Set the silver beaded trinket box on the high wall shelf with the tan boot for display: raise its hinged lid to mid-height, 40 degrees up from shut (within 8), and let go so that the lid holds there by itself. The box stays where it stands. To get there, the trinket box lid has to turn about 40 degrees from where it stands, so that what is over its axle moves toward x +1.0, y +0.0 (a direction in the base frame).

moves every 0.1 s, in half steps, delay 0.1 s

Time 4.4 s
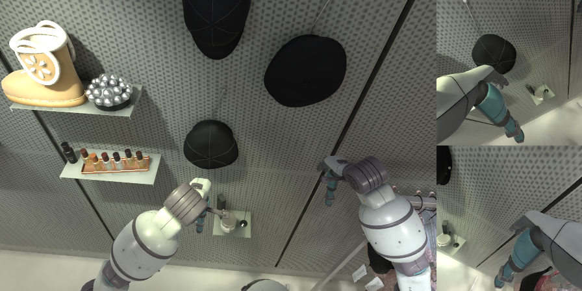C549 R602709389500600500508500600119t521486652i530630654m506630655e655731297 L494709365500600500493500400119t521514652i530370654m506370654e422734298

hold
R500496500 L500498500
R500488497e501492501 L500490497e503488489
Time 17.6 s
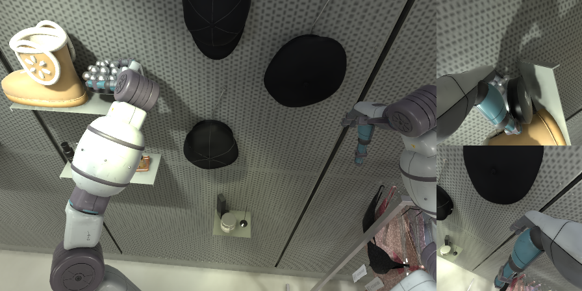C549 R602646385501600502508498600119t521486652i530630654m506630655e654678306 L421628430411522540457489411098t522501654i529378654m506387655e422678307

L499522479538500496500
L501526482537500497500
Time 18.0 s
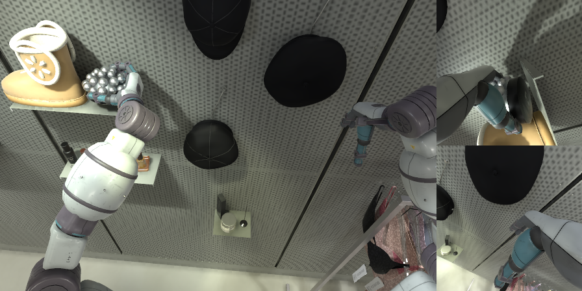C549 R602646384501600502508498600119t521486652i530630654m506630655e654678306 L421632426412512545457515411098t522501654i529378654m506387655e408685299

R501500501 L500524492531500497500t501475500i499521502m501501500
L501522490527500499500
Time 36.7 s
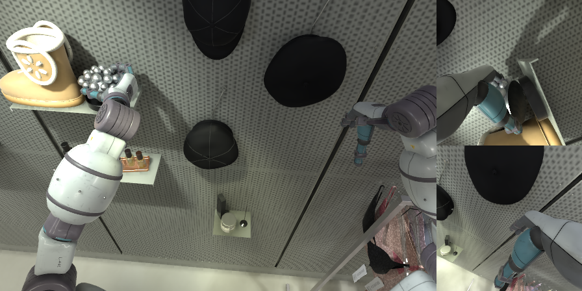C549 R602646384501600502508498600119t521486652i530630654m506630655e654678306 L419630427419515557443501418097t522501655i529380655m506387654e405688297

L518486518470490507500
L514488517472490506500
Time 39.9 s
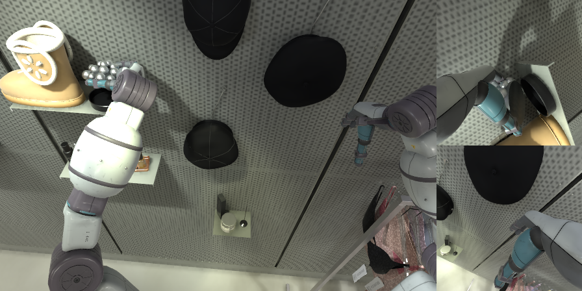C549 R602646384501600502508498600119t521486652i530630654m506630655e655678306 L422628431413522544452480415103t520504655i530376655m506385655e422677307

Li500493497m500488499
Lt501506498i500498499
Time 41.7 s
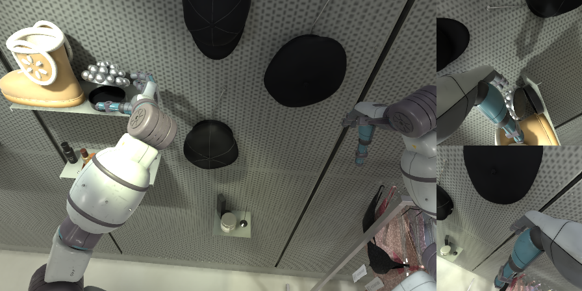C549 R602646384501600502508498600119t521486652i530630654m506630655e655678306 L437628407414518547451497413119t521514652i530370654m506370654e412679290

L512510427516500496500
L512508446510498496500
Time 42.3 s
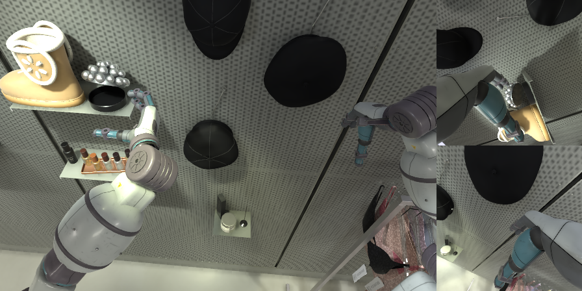C549 R602646384501600502508498600119t521486652i530630654m506630655e655678306 L439631390414515549452509413119t521514652i530370654m506370654e404686280

L499500501
hold
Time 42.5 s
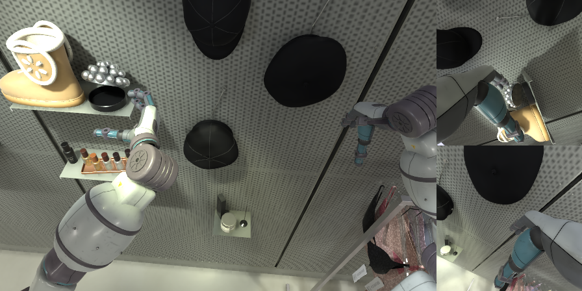C549 R602646385501600502508498600119t521486652i530630654m506630655e655678306 L439631390414515549452509413119t521514652i530370654m506370654e404686280

hold
hold
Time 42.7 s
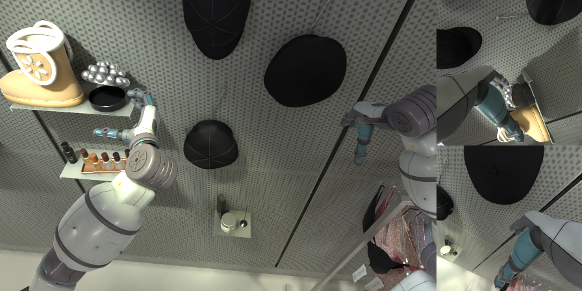C549 R602646385501600502508498600119t521486652i530630654m506630655e655678306 L439631390414515549452509413119t521514652i530370654m506370654e404686280

hold
hold
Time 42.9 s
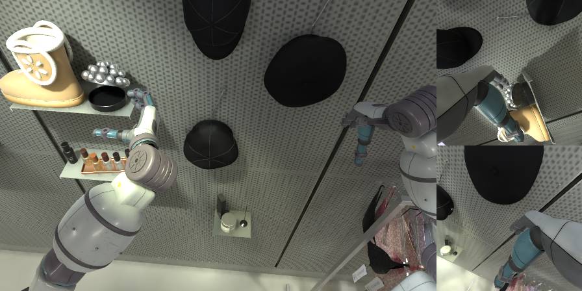C549 R602646384501600502508498600119t521486652i530630654m506630655e655678306 L439631390414515549452509413119t521514652i530370654m506370654e404686279

hold
hold
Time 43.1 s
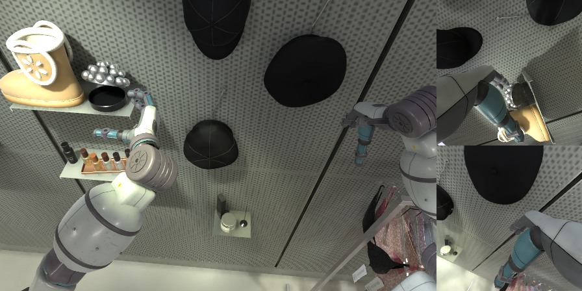C549 R602646384501600502508498600119t521486652i530630654m506630655e655678306 L439631390414515549452509413119t521514652i530370654m506370654e404686280

hold
hold
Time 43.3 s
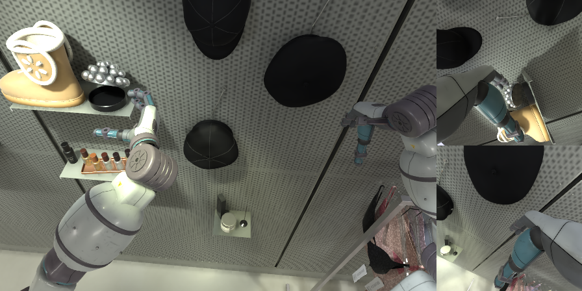C549 R602646385501600502508498600119t521486652i530630654m506630655e655678306 L439631390414515549452509413119t521514652i530370654m506370654e404686280

hold
hold
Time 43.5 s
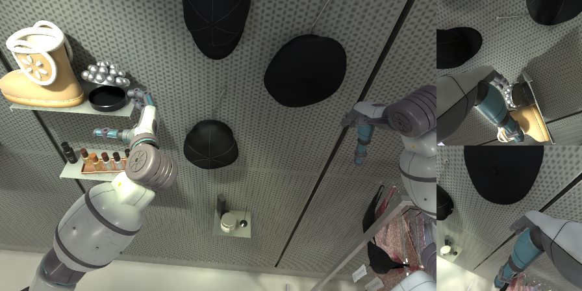C549 R602646384501600502508498600119t521486652i530630654m506630655e655678306 L439631390414515549452509413119t521514652i530370654m506370654e404686280

hold
hold
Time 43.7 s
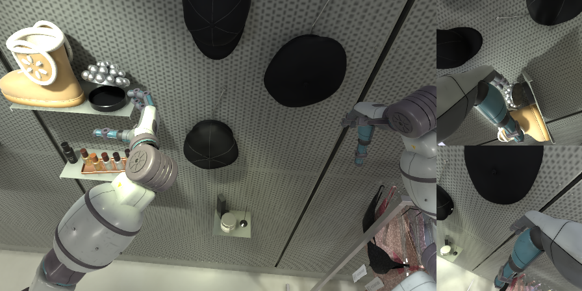C549 R602646384501600502508498600119t521486652i530630654m506630655e655678306 L439631390414515549452509413119t521514652i530370654m506370654e404686280

done
